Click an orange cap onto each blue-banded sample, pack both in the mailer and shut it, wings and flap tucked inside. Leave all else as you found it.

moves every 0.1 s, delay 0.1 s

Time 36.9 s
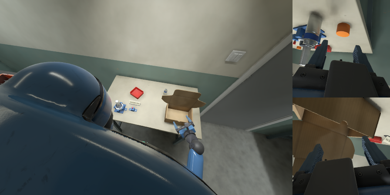C557 R566680317493550586415542468094e547651190 L395694358551572547432500573062e434647290

L511518509500501501500
L512522511
L510522510
L507519507
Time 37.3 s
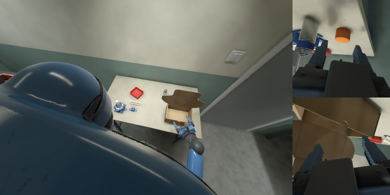C557 R566680317493550586415542468094e546651190 L399702362551572547433500574062e435647292

L506516505
L504513503500500500460
L502507502500499500460
L500503501500499500460
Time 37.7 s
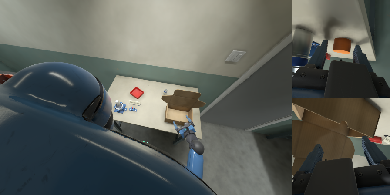C557 R566680317493550586415542468094e547651190 L402710365551572547433500574062e435646293

L500501500
L500501500500500500460
L500501500500500500461
hold
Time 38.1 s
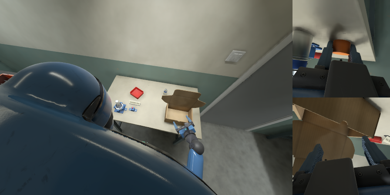C557 R566680317493550586415542468094e546651190 L402710365551572547432500573038e435646294

hold
hold
L500491500
L501480501
L507469507499503501500
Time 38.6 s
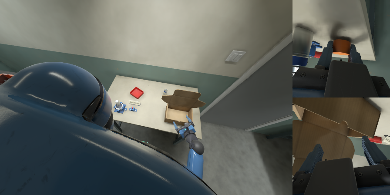C557 R566680317493550586415542468094e547651190 L402707365551572547432500573038e436647293

L515462513498506500500
L528463523497509500500
L540468531496512500500
L548474532496513500500
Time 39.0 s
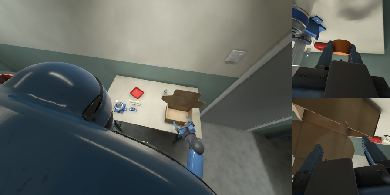C557 R566680317493550586415542468094e547651190 L411692373554574539440502580038e438647296

L552477530497512500500
L556481526497511500500
L559485523498510500500
L561489519498509500500
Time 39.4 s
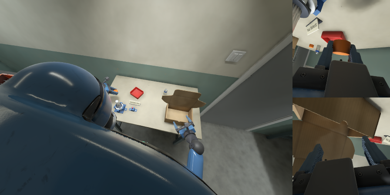C557 R566680317493550586415542468094e547651190 L435683386559577524456507589038e443645304

L562492517498509499500
L563495514499508499500
L564498511500507499500
L564501508500506499500
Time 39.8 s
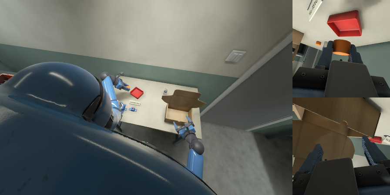C557 R566680317493550586415542468094e547651190 L463680393562577514468509594038e451645310

L564502507500505499500
L565504505501505498500
L564506504501504498500
L564507503502502498500
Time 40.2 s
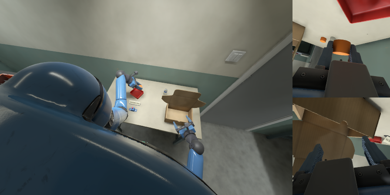C557 R566680317493550586415542468094e546651190 L492681396564576509476509597038e460645312

L564507503503502498500
L564507502503501498500
L563506503504500498500
L558505503505500498500
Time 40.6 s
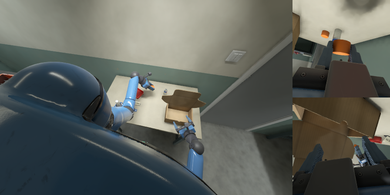C557 R566680317493550586415542468094e547651190 L520684397566574510479506598038e469644313

L550504503505499499500
L536503503504499499500
L522501503
L510500502501499499500
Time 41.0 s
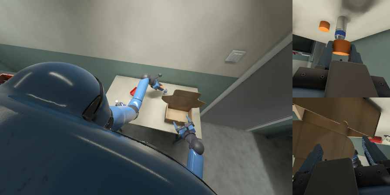C557 R566680317493550586415542468094e546651190 L540686399567573514479501598038e476643314

hold
hold
hold
L507501501
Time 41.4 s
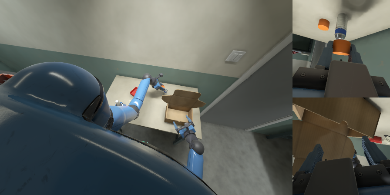C557 R566680317493550586415542468094e547651190 L542686399568572515478500597038e478643314

L516501502
L521502502
L521506502
L515510502501500500500
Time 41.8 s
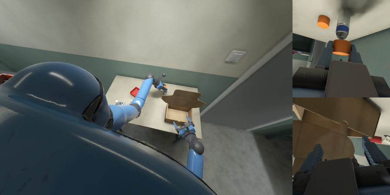C557 R566680317493550586415542468094e546651190 L549687400567572515478500598038e480641316

L506514500
L501516500
L500515500
L500514500
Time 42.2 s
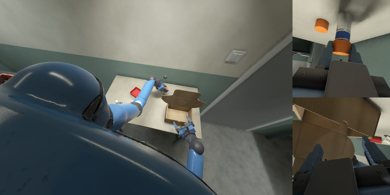C557 R566680317493550586415542468094e547651190 L552693400568572516478500598038e482640318

L500514500
L501512500500500500500
L500515500
L500516500
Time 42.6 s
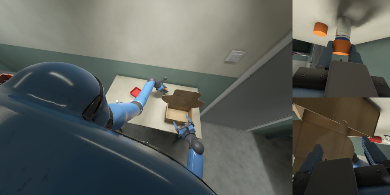C556 R567680318493550586415542468094e547651192 L552696402568571516478499598038e483639321

hold
hold
L499507499
L499497499
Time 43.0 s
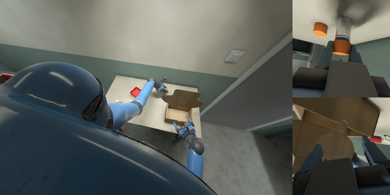C556 R567680318493550586415542468094e547651192 L552696402569571516478499597038e483639321

L499483499
L497468499
L487464496
L477468493
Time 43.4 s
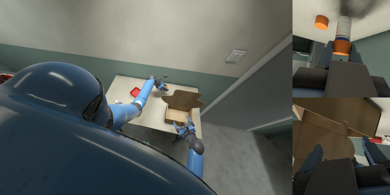C557 R566680317493550586415542468094e546651189 L550688400567572516478500598038e482640316

L476480494
L481491496
L490497499
L497499500
